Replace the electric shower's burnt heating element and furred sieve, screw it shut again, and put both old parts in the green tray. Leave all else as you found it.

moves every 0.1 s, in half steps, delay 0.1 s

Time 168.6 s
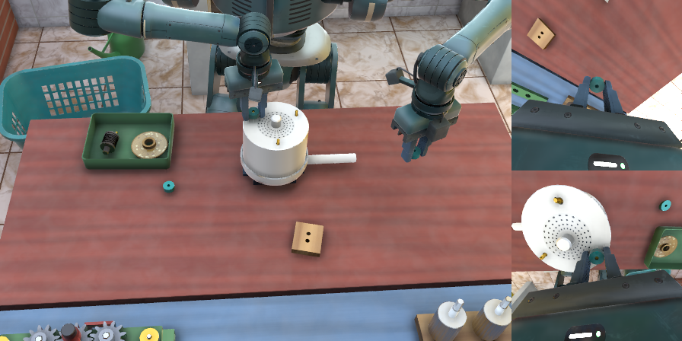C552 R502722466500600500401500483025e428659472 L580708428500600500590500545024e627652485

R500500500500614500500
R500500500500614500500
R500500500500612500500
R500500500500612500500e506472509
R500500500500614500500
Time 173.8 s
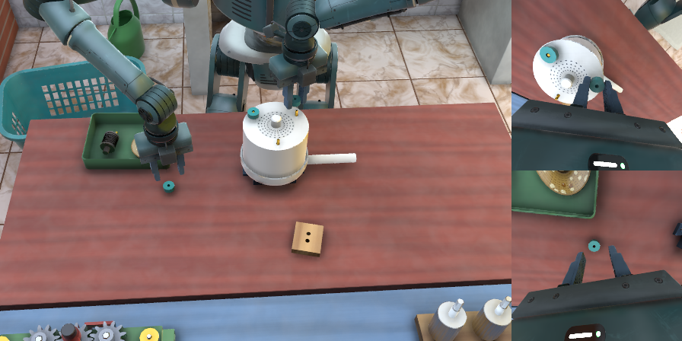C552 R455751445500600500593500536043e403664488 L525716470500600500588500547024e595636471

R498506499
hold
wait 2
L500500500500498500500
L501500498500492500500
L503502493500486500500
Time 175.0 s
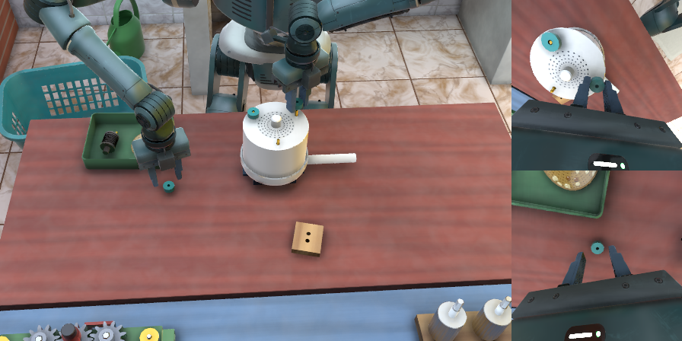C552 R454753445500600500592500538043e403664488 L526717468500600500578500562024e596636472

L501508498500478500500
L500510500500480500500
L500510500500480500500
L500510500500480500500
L500512500500480500500
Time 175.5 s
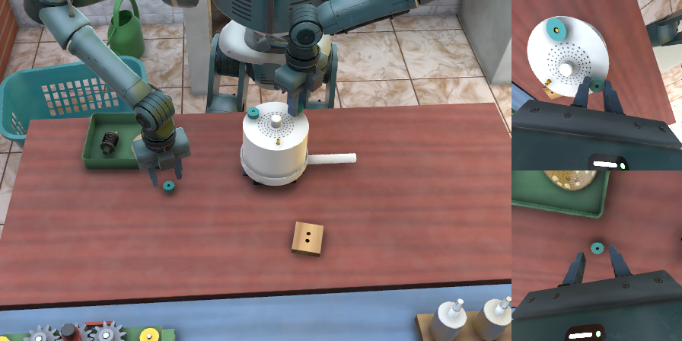C552 R454753445500600500592500538043e403664488 L526718467499600500567500575024e595635472

L500512500500480500500
L500510500500480500500
L500510500500480500500
L500510500500480500500e491490504
L502510500500486500500e491492504
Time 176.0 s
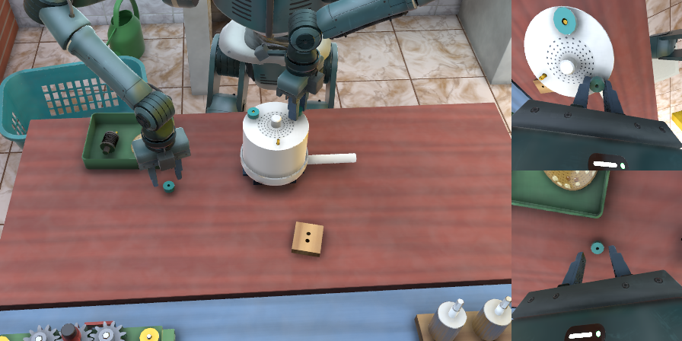C552 R454753445500600500592500538043e403664488 L526721467499600500550500586024e593634472

L502508500500494498504e494498499
Le497502497
hold
hold
hold
R502522500 L502508500500548500500
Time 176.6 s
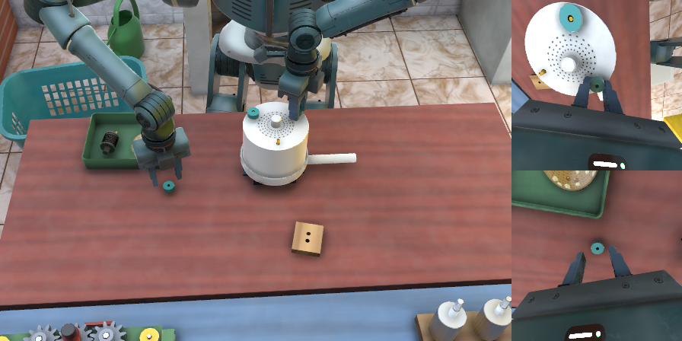C552 R454753445500600500592500538043e403664488 L526721467500600500546500589023e593633472

R502540501e502528491 L500508500502594500500
R502544501e497536495 L500508502501618498500
R500530500500500498475e496528499 L500508502500618500500
R500518500e500518498 L502508501502618500500
R500506500500500500500e498508500 L502508501501620498500
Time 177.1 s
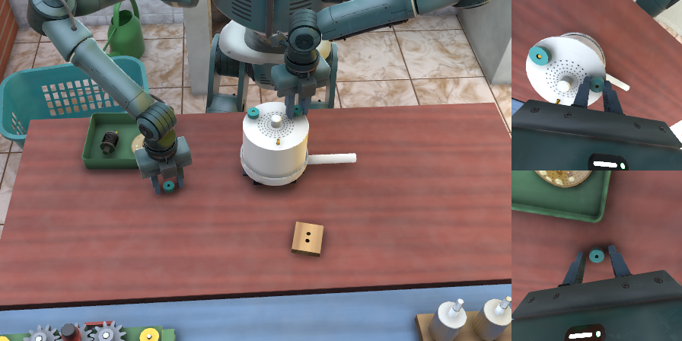C552 R454761445500600500592500538038e403670486 L526721467499600500597501526023e596639469

L502508501501620498500
L503508503501620498500
L503508503500620498500e506528488
R502500500500500500492 L505508503500618498500e504524491
L504508501501620498500e504524491
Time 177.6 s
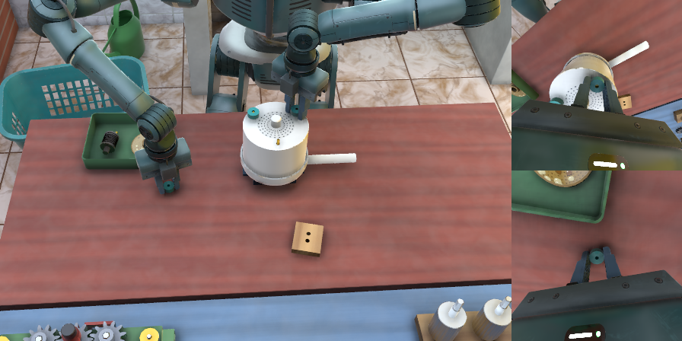C552 R454761445500600500592500538024e402671486 L526721467499600500563500422023e598648465

L504508501501618498500e504524491
L504508501500620498500
L506508501500618498500
L506508499500618498500
L506506499500618498500e503520493
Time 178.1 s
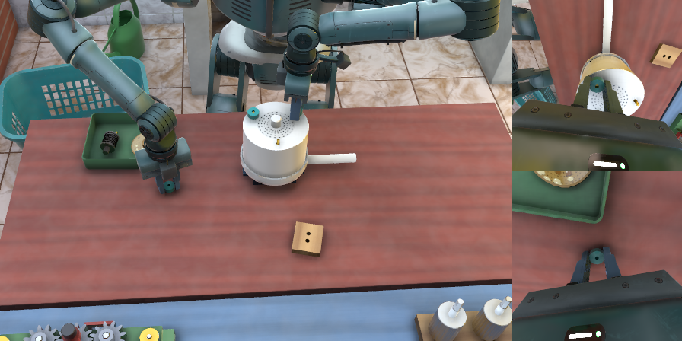C552 R454761446500600500592500538024e402671486 L526721468499600500465500407023e600654463

L506506499500618498500
L503506497500618498500
L503506497498620499500
L503506497498620499500e501518496
L503506497498620499500
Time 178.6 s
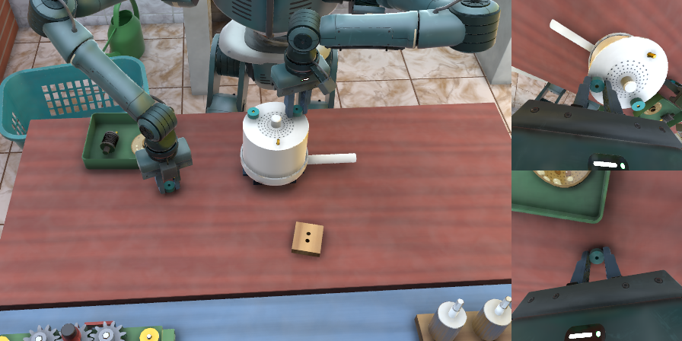C552 R455761445500600500592500538024e403671486 L526721468499600500401499483023e600659462

L501506496500620498500
L501506496500620498500e499518494
L501506496498604499510
L499506496498526500500
L500504498500442500500
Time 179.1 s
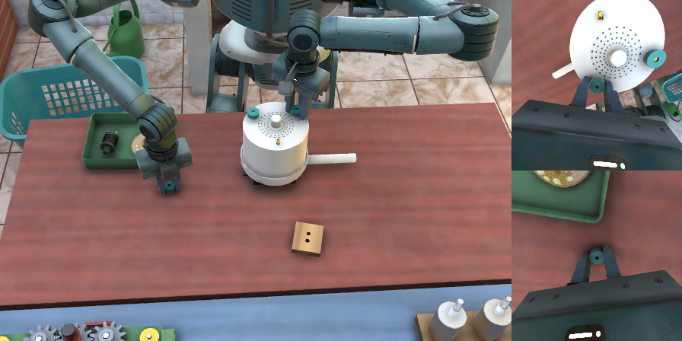C552 R455761445500600500592500538024e402671486 L526722468500600500422500563031e601662461

L500500500500394500500e499478504
L500500500500384500500
L500500500500382500500
L502500500500384500500
L502500500500382500500e499478506
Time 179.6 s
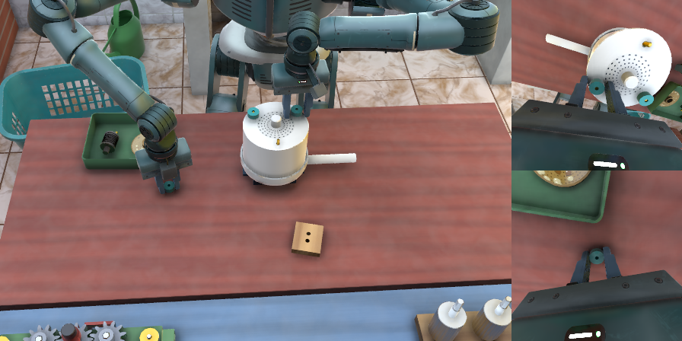C552 R454761445500600500592500538024e402671486 L526722467500600500403500475033e600659462

L500500500500382500500
L500500500500384500500
L500500500500384500500e497478507
L500500500498384500500
L500500500498384500500
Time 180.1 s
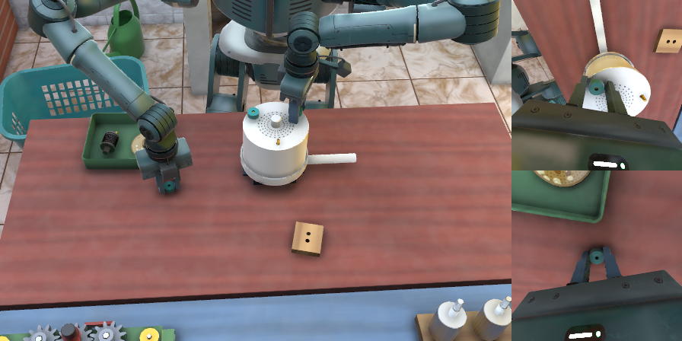C552 R455761445500600500592500538024e402671486 L526722467500600500474500404033e599654463

L500500502500384502500
L500500500500384502500e496476509
L500500500500382500500
L500500500500382500500
L500500500500382500500
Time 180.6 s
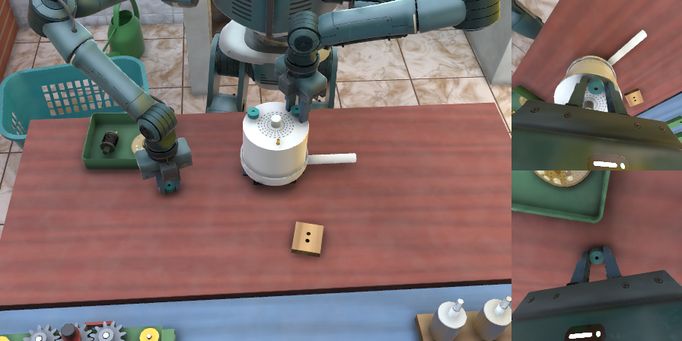C552 R454761445500600500592500538024e402671486 L526722468500600500577500436033e598647466

L502500500500384500500e491470512
L500500500500384500500
L500500500498384500500
L500500500498384500500
L502500500500382500500e487468515
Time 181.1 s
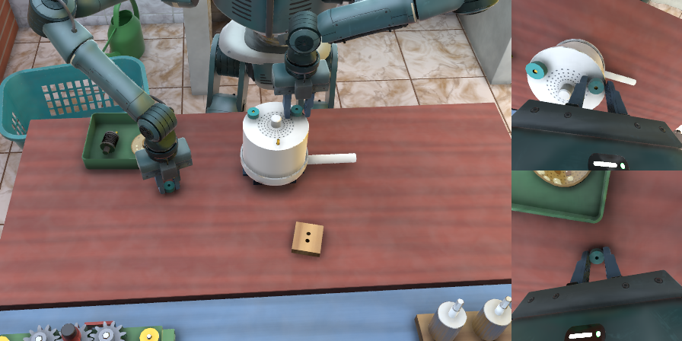C552 R455761445500600500592500538024e402671486 L526722467500600500594501534033e596640469

L500500500500382500500
L500500500500390500500
L500500500500430500500
L500500500500472500500
L500500500
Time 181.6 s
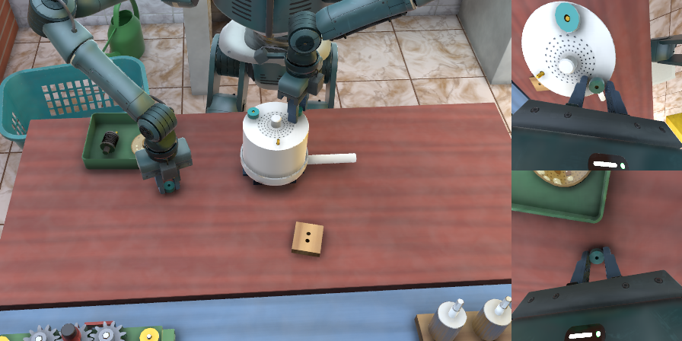C552 R455761445500600500592500538024e402671486 L526722467500600500547500589033e593634471

hold
R500496500 L500500500500508500485
R498478499 L500500500500546500500
R498458499 L500500500500590500500
R496438499500492500500 L500500502502612500500
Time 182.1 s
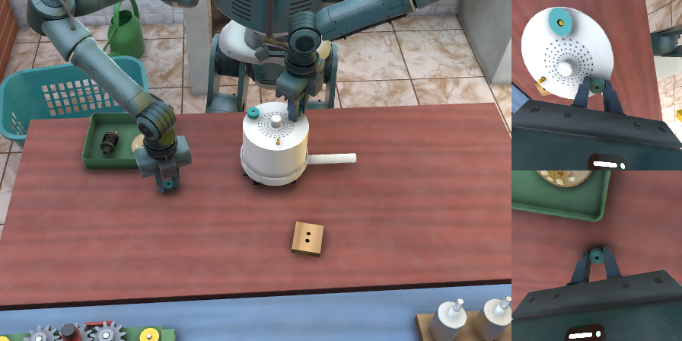C552 R454757445500600500592500538024e402669488 L526722467500600500571500570024e595637470

R493424497500484500500 L500500502502618500500e511528487
R488422494500474500500 L500500502500618500493
R487426495500466500500 L501500504500618500504
R485430495500464500500e490470521 L503500503500616498500
R485430495500464500500 L503500503500618498500
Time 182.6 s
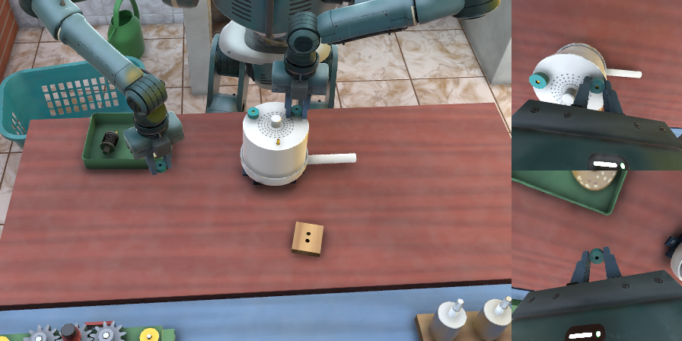C552 R451738444500600500581500559024e398662493 L526722467499600500596501473023e597645466

R484430493500464500500 L503500503500618498500
R484430493500464502500 L505500503500618498500e506522492
R484430493500466502500 L505500503500616498500
R484430493500466500500 L505498503500616498500
R484432493500464500500 L506498501500618498500
